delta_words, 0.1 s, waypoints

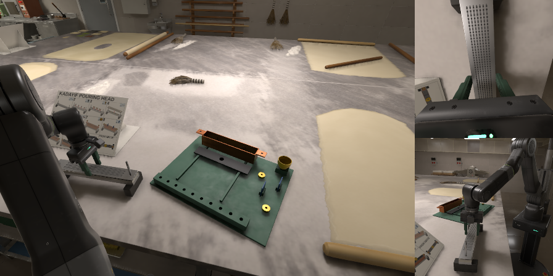R -457 593 579, 1 100 0, -19 0 -98, 52. Base. Camera 677, 0 61 79, 100 0 0

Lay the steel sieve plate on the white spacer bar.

R left 1 down 2 tipaway 0 close 10 B500499500
